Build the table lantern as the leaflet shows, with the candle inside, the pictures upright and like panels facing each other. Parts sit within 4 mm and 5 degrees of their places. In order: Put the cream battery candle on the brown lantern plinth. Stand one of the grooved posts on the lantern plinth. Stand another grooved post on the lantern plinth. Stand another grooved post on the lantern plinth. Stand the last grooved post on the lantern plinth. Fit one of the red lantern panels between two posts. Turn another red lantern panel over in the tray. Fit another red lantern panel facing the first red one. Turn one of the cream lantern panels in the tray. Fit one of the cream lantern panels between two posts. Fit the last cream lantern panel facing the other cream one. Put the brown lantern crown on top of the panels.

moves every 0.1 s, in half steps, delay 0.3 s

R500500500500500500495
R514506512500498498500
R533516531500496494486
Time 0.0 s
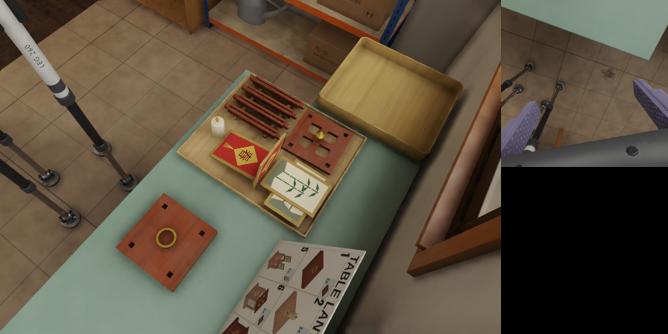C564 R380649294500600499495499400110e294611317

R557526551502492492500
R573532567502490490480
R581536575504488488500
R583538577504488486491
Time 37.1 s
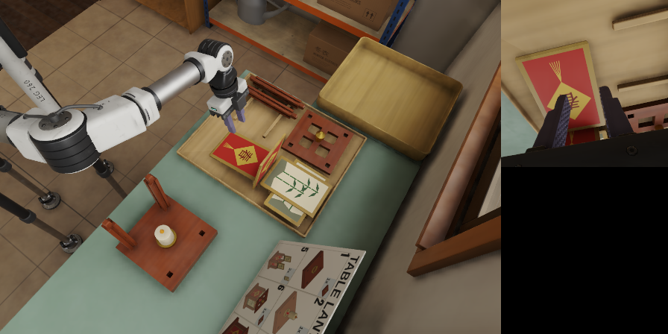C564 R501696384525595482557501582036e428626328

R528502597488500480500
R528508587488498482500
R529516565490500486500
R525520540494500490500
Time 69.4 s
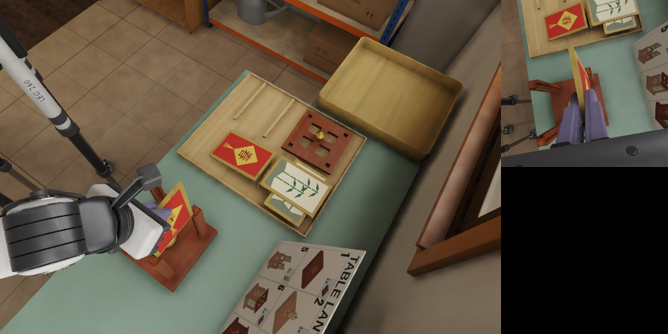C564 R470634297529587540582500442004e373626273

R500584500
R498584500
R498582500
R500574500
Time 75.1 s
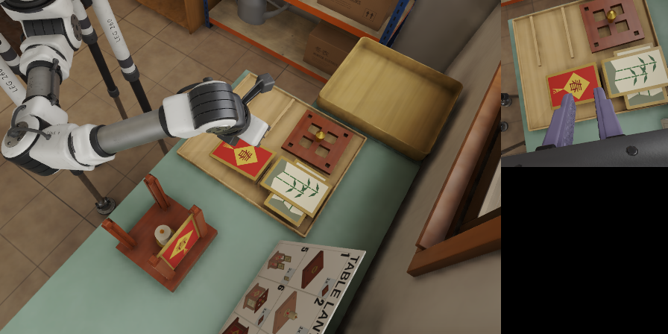C564 R509652351529587540581500442023e408637328

R500500498
hold
hold
hold
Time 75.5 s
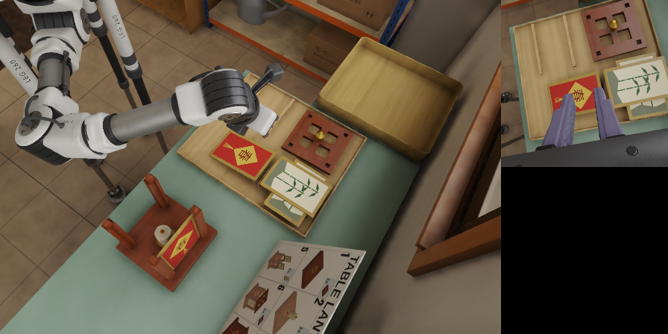C564 R513652356529587540581500442023e412637334

hold
R504508504494506498508
R506518506486514498522
R508528510478522498500
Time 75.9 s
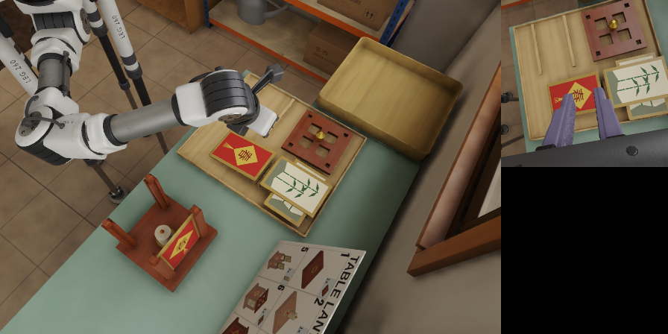C564 R513652356529587540581500442023e412637334

R510532512474526496536
R510534512472528496500
R510532512472528496540
R510532512474526496500
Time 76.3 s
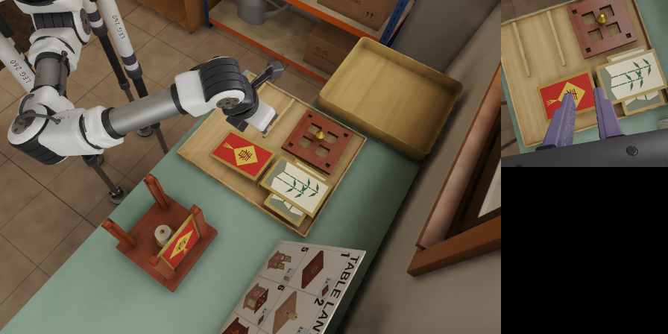C564 R514656358534590526574491434025e410636334

R508532512474526496524
R508534512472528496500
R508532512472528496512
R508532512472528496500
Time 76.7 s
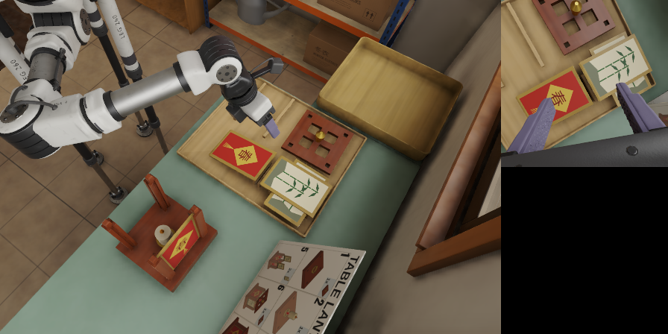C564 R516663360540592501559475424080e408631334

R508530512472528496508
R508530514472526496500
R506530514472526496504
R506530514472528496500
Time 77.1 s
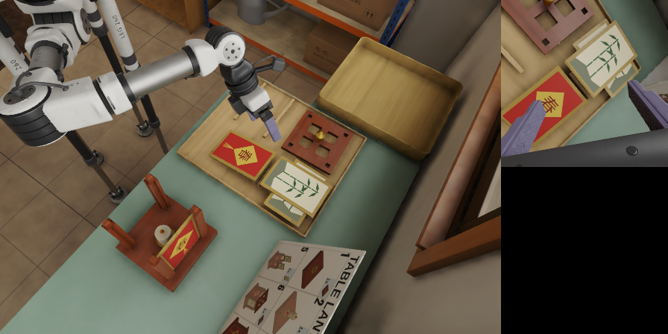C564 R518670362540588474542457420104e412623337

R506528514474528496500
R506528516474528496500e573500533
R504528516472528496500
R504526518472528496500
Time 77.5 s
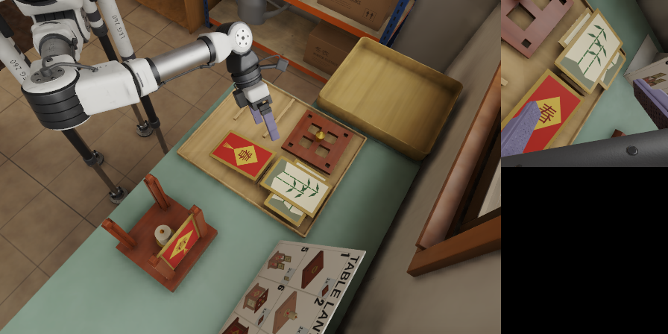C564 R519676365536578449525440424110e423618342

R504524520472526498500
R504522522472528498500
R504522524472528496500
R504520526472528496500e573508567
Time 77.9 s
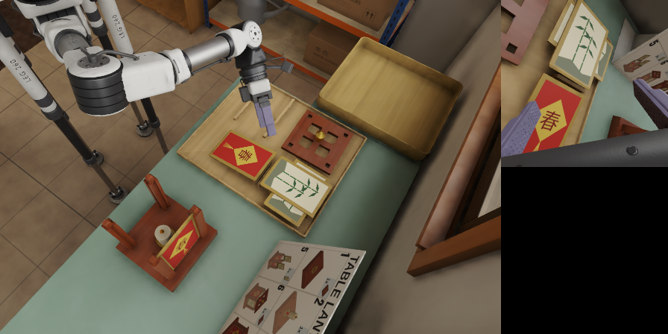C564 R520682369526565429507425434110e439619350

R502520526472526498500e571496579
R502520520474526498500e563496579
R502522514476524496500e553506571
R500526500482518498500e537508553
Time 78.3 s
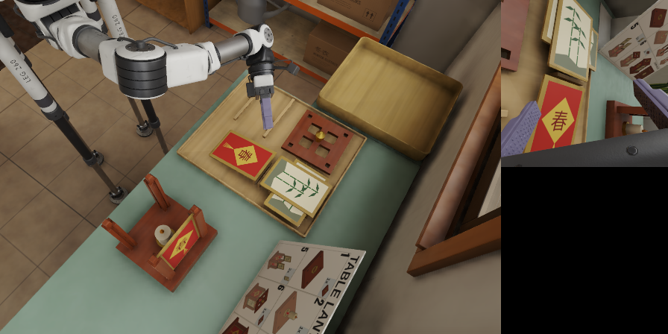C564 R521686374512549414493413450110e455622362

R500526490488512498500e523514530
R500522480494506498500
R498520480498502500500
R498512484
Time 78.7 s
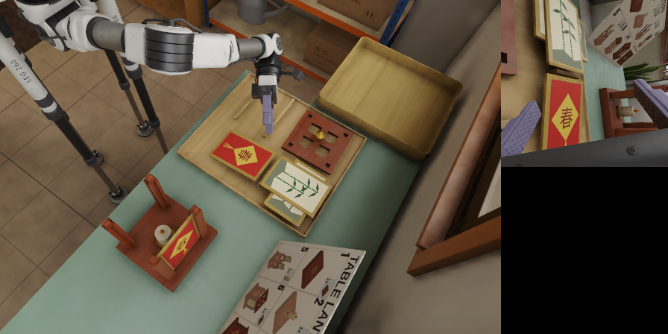C564 R521691375499534406485407466110e466622377

R500506494
R500500500500500500500
hold
R500502498
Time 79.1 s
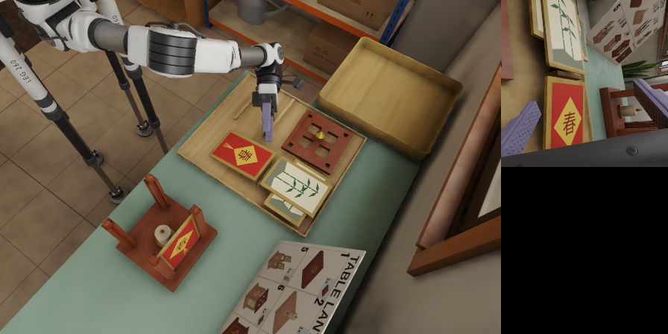C564 R521694372498533406483407468110e467625377

R500514490
R498526478498502500500
R498528472
R498520472
R497510470
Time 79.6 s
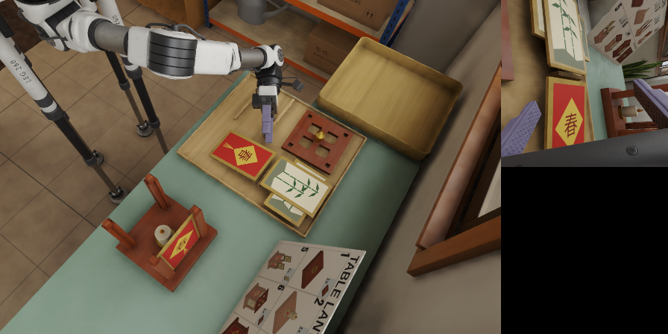C564 R521696371498532405483407468110e467626377

R495506468
R496502472
R498502476
R500502484498500500460
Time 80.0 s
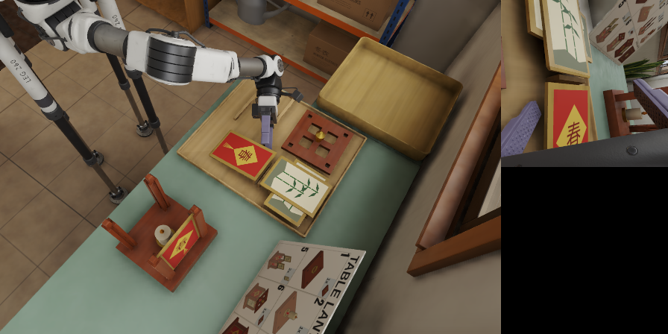C564 R521699365497532405483407469109e466628375

R500502490498500500460
R500502494498500500460
hold
hold
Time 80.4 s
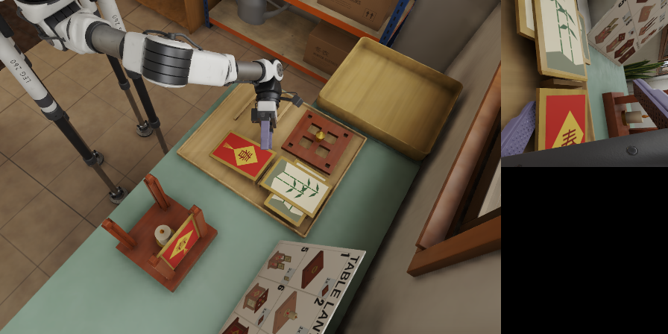C564 R521699362497532405483407469109e465627373

R500500500500500500460
R500498502500500500460
R500498502500500500460
R500500500500500500460
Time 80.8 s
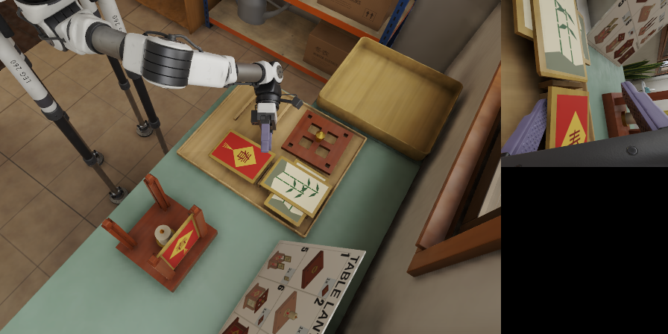C564 R520699361497532405483406469076e465627372

R500500500500500500460
R500500500500500500460
R500500502500500500469
hold
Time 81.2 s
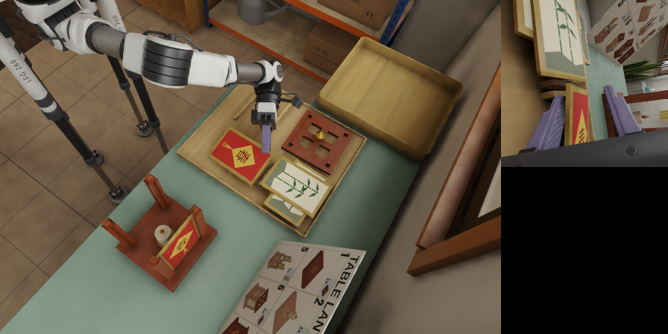C564 R520699361497532405483406469038e465627372

R500500500
hold
hold
hold
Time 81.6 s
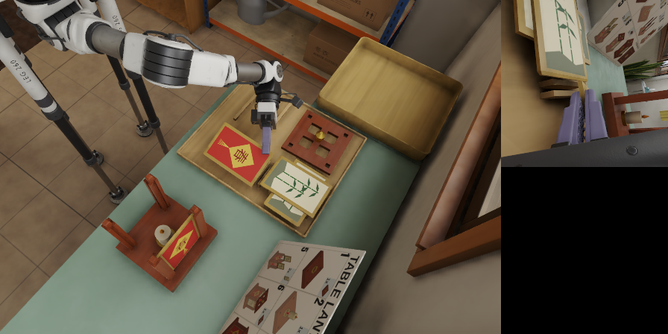C564 R520699361497532405483406469004e465627372

hold
R504476500500498500500
R506456498
R508452498506494502500
R508464498512488502500
R510472496520480502500
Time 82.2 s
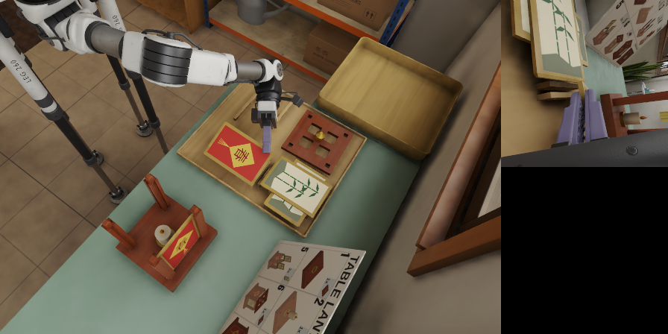C564 R521696361498532405483406469004e464626372

R510476496524476504500
R510480498526474504500e445474451
R510484500528472504500e439502435
R510486498528472504500e437514433
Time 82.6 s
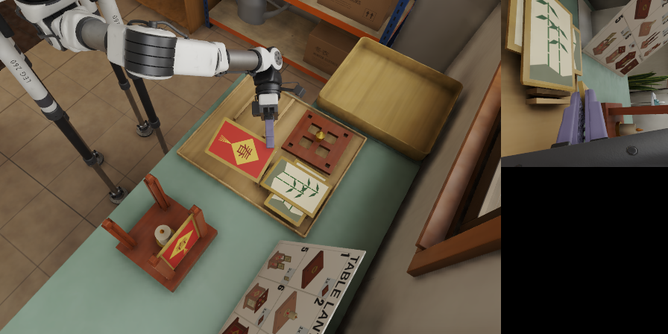C564 R523689360507541409489410458004e459617369

R512484498528472504500e437518439
R512484500528472502500e439522445
R510486500528472502500e441514453
R508488500526474502500
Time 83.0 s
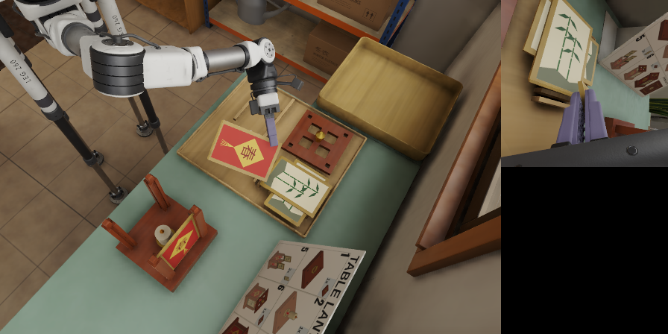C564 R525685360522559422502420440004e447615358

R508488502526474502500
R506490504528472504500
R506490504528472504500
R506492504528472504500
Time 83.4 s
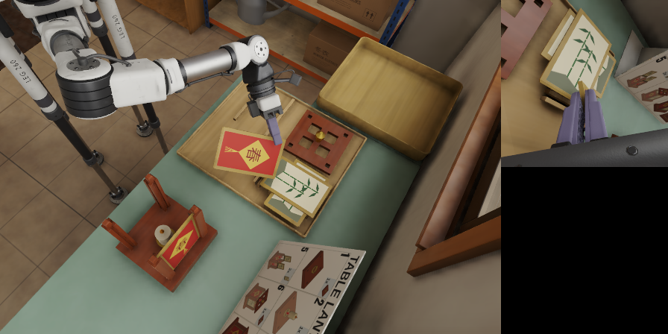C564 R527682360534573440517433428004e435618348

R506492504528472502500
R506492504528472502500
R504494504528474504500
R504494506528474504500
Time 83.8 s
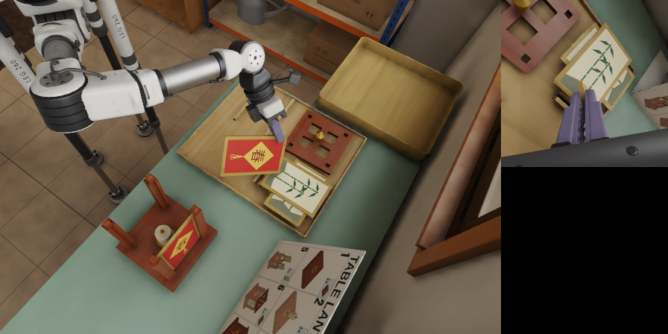C564 R528681361541584464535449421004e425620342

R504494506526472504500
R502492506526472502500
R502492506528472502500
R500492506528472504500
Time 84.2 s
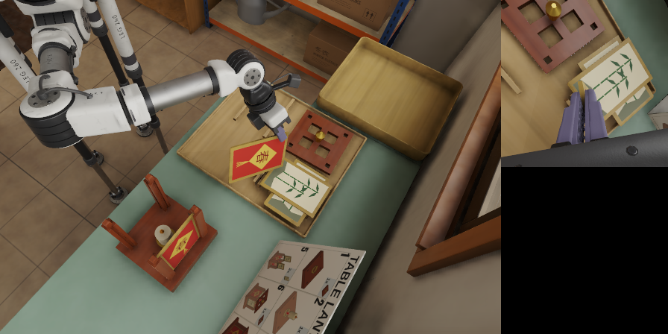C564 R529679362543590490552466421004e419627338

R502492506528472504500
R500492506526474504500
R500494506526474504500
R500498506522478502500
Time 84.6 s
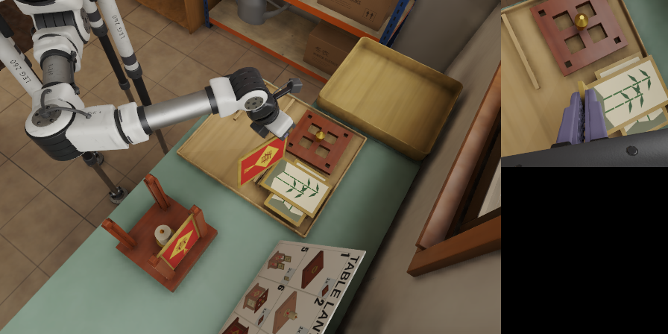C564 R529678363539590516568483428004e417635336

R500506504518482502500
R500512502510488502500
R500518500506494502500
R500514500
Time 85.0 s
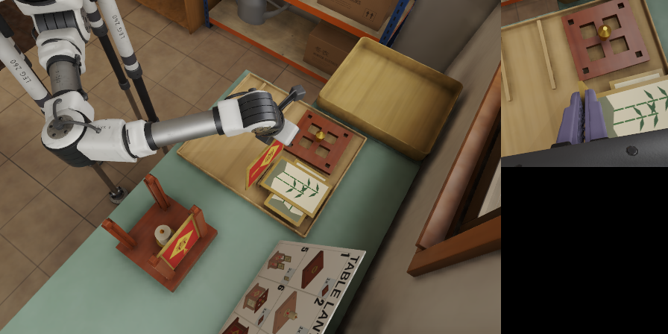C564 R529677365533587538580496439004e420643336

hold
hold
hold
R500514506
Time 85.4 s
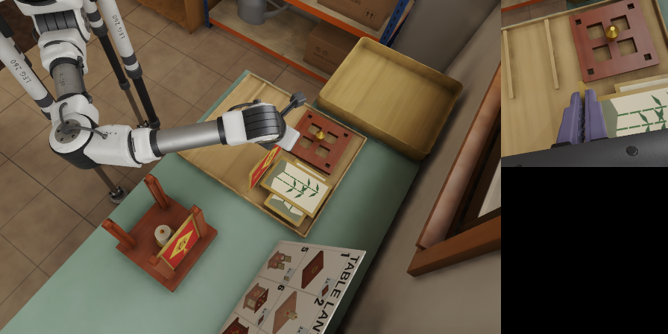C564 R529680365530585543582500443004e422646337

R502530510498500498500
R502534508
R502528504
R500528502
R500528500
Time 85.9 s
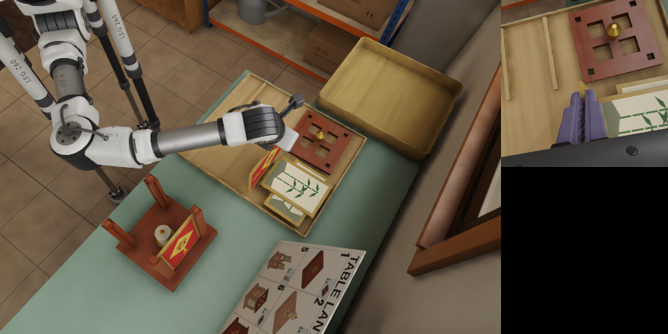C564 R529684366531585542582499443004e422648337

R500524498
R500520500
R500512500
hold
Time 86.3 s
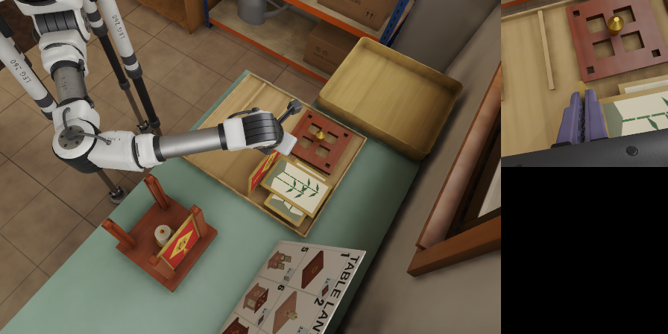C564 R529690366531585542582499443004e421651337

hold
R500504500500500502519
hold
hold
hold
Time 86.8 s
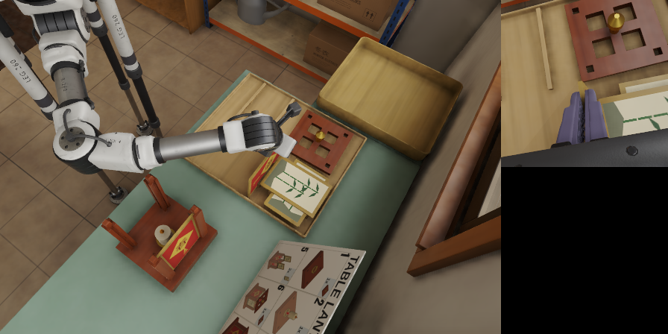C564 R529691366531585542582499443004e421652337

hold
hold
R500500500
hold
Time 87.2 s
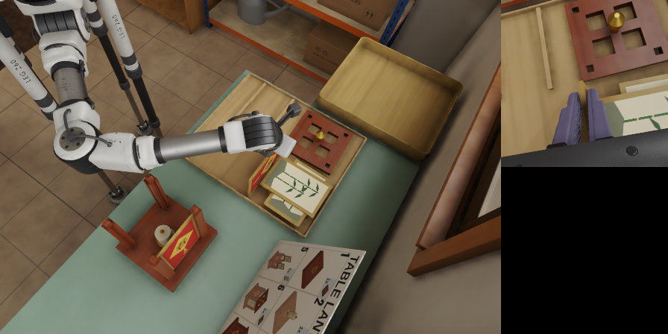C564 R529692366530585542582499443016e421652337

hold
hold
hold
R492478488500500500503
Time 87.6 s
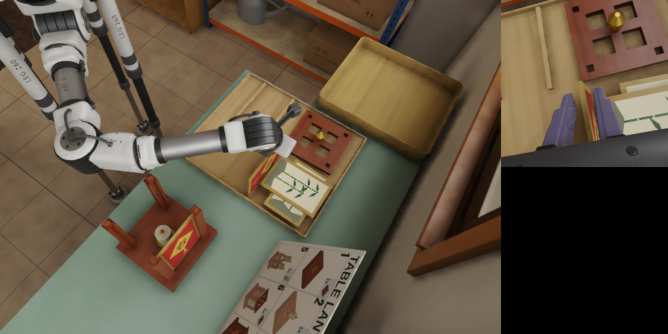C564 R529692366530585542582499443023e421652337

R484456476
R482448474498500500500
R486458484494500502500
R494474492488500508500
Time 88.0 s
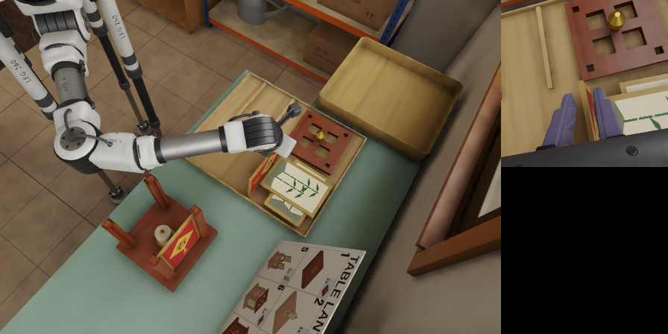C564 R529691366530585542582499443023e421652336

R502488500482500514500
R508502510476500520500
R512510518470500521500
R512510520468500521500
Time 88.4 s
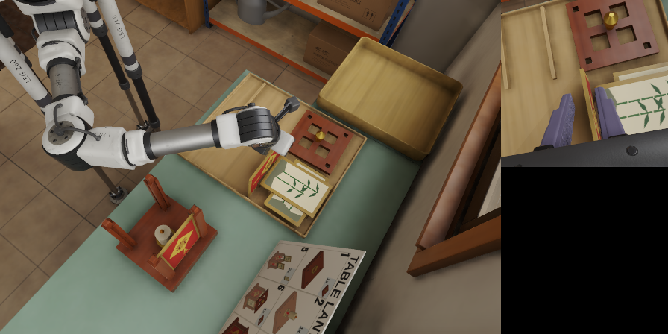C564 R526682362529588538582498443026e420645336

R512510518468500521500
R512508516468500521500
R512508516468500521500
R512506516468500521500
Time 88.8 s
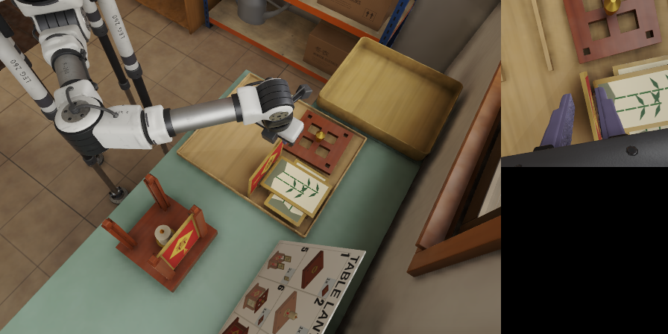C564 R528683365515597520582499443026e430635341

R512506516468500523500
R512504518468500523500
R514504518468500521500
R514506518468500521500
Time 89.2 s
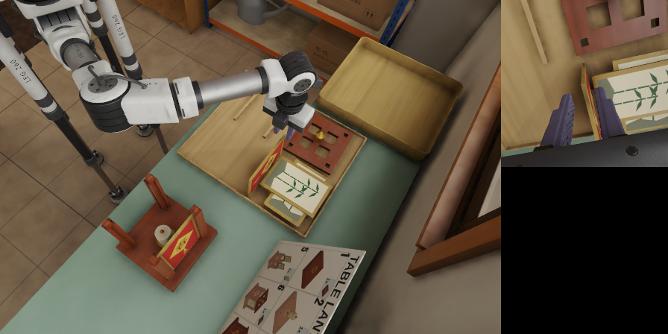C564 R531684368500600497582498443026e442628349

R514508518468500521500
R512510516468500521500
R510514516468500521500
R508518512468500521500e553514573
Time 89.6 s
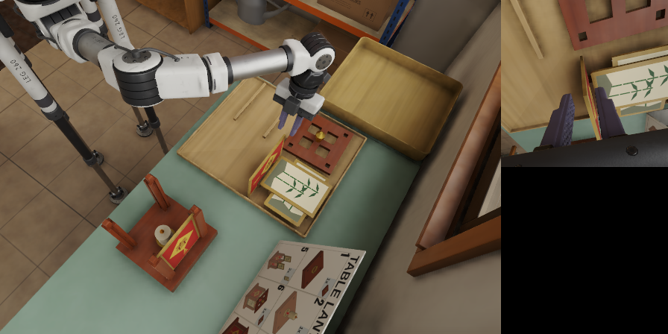C564 R533685372484595474582499443026e456625362

R508518510470500521500e549514577
R506520506470500521500e543524573
R502522502472498520500
R496526496478498516500
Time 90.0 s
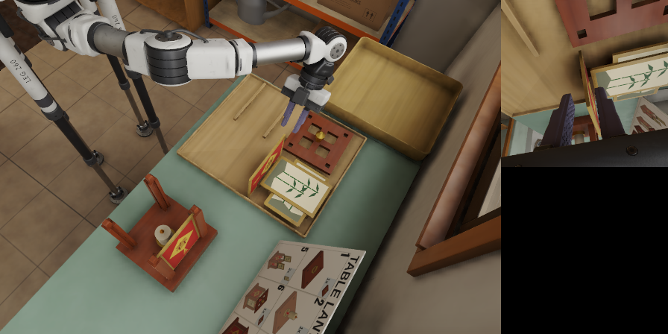C564 R535688375469583454582498443026e467627377

R492526488484500512500
R488524484
R488520482496500502500
R490512488
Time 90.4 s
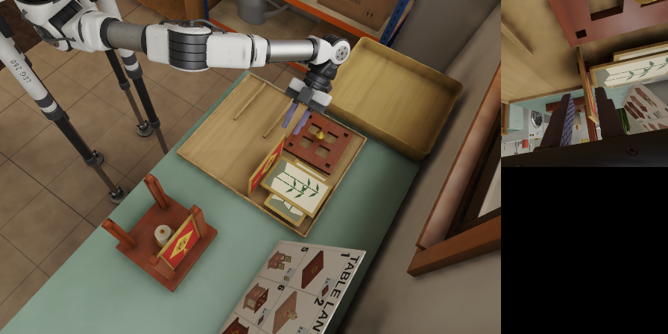C564 R536692375459568439582499443026e475633389

R496506496
hold
hold
R492510490
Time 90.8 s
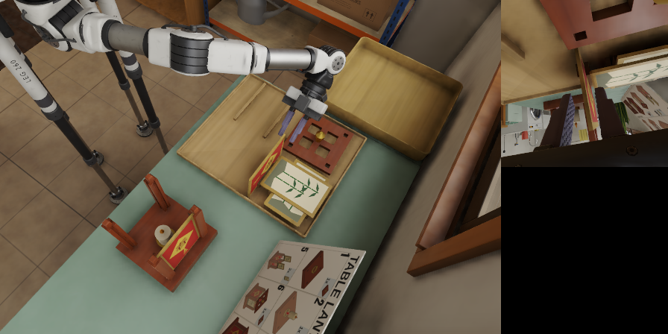C564 R534696372457564436582499443026e475635388

R484520480502500498500
R480526472
R482524474
R486520482
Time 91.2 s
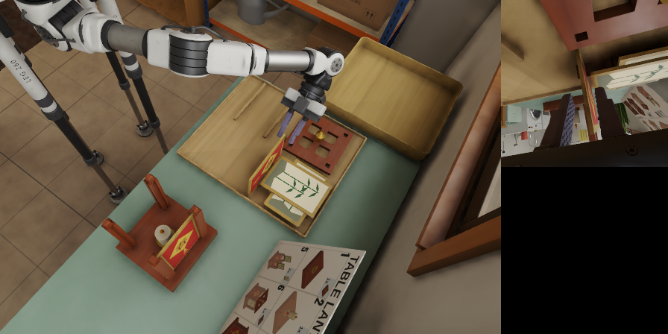C564 R533697371457564436582498443026e474635387

R492514488
R496508494
hold
R500500500
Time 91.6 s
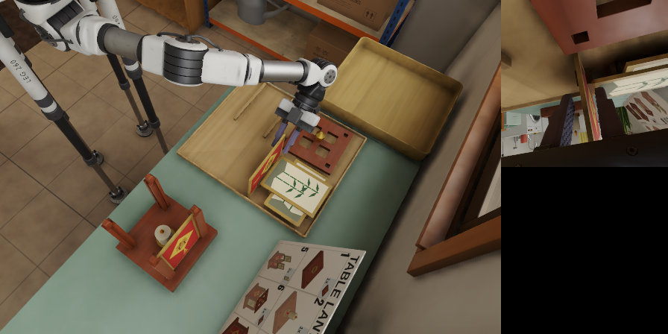C564 R530702366458565437582498443026e472636381

R500498500500500500474
hold
hold
hold
hold
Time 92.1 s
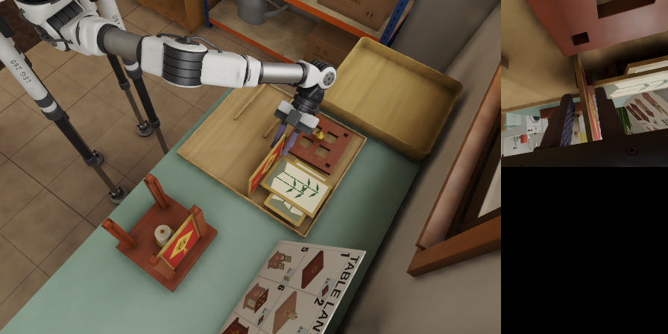C564 R529703366458565437582498443025e471636381

hold
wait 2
R500476500
R498450498
R486436496504502496500
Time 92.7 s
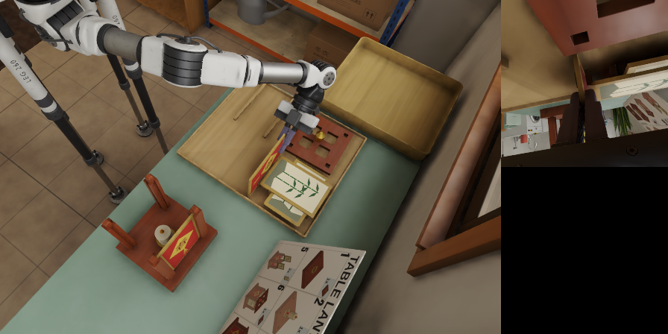C564 R529703366458565437582498443004e471636381

R472438492510502492500
R450436481520502486500
R432434475526504480500
R421434471530504479500
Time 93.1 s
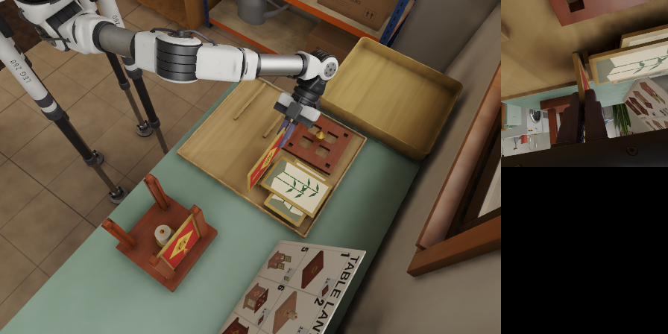C564 R527693365459567438582498443004e469630379

R419438471532504477500
R421438467532504477500
R423436463532504477500e361476424
R427434459532502477500e361496432
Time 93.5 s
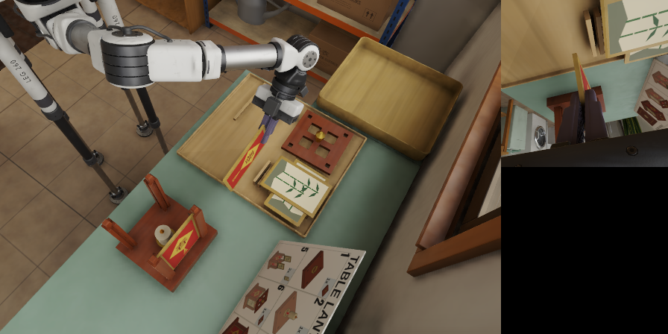C564 R513680360469582452581497442004e451615362

R431434453532502477500e365516438
R435432449532500477500e375530448
R439430445530500475500e383530462
R441430441528498474500
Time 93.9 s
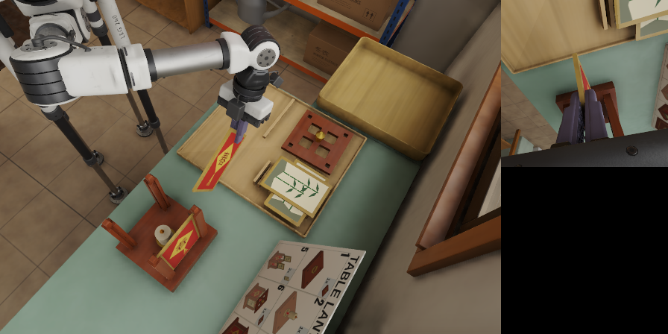C564 R497667352484595473580496440004e423608347

R445430441528498476500
R447430437530498477500e416516493
R449430435530498477500e428514497
R447432435528498474500e440518497
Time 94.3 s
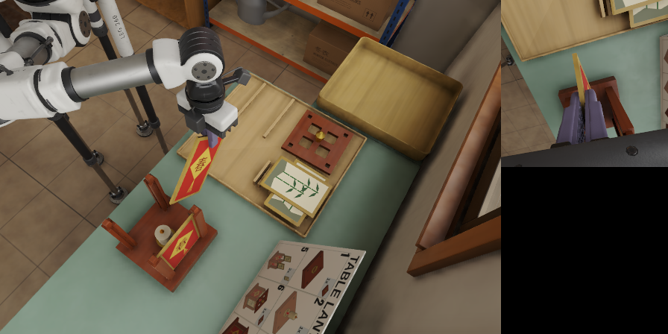C564 R484652341502600494580495440004e397613338

R443432439528496476500
R433436445530496479500
R425438453532496481500e458510505
R417442463534496483500e458498509
